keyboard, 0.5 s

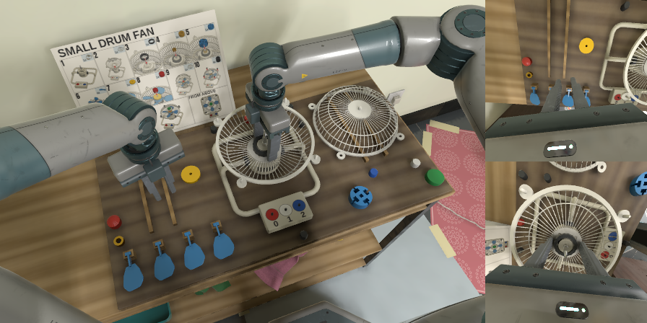R 38 734 490, 0 100 0, 40 0 -92, 69. L -192 698 346, 0 100 0, 85 0 52, 24. Base. Camera 849, -2 86 51, 100 2 0

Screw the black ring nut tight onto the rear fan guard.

R> d1 q35
